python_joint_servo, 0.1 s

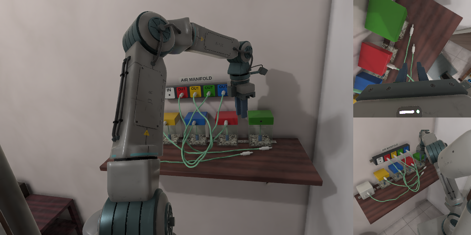R joints -32 31 -46 85 24 69 22, 611 7 187, 8 0 -100, -62 -78 -5, 25. Torso joints 452. Camera -108 -260 459, 73 59 -33, 59 -80 -12
arm.servo_j([-0.553, 0.535, -0.798, 1.489, 0.415, 1.210, 0.381])
arm.gripper.move(0.025)
torso.move(0.452)

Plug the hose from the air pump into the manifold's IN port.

arm.servo_j([-0.533, 0.585, -0.783, 1.572, 0.466, 1.078, 0.418])
